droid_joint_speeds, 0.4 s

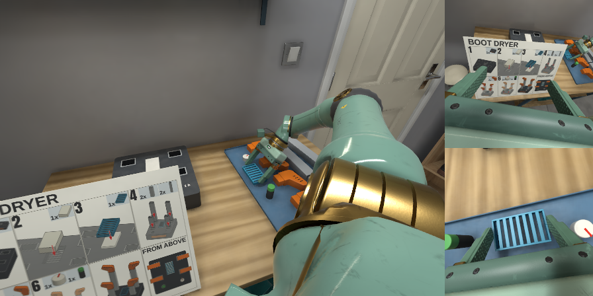R joints 8 91 -50 59 -36 75 -142, 313 -628 32, 37 50 -79, 80 -60 0, 96. L joints 88 45 -55 139 97 -82 -116, 397 37 365, 45 -69 -57, -83 -56 3, 110. Torso joints 327. Base. Head -58 36. Camera 116 -75 559, 42 -69 -59, -85 -52 0

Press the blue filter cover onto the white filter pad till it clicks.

[0.04, 0.30, 0.25, 0.47, -0.10, -0.17, 0.52, 0.22, 0.00, -0.01, 0.00, 0.00, 0.00, 0.00, 0.00, 0.00, 0.000, 0.000, 0.000, 0.000, 0.00, 0.00]
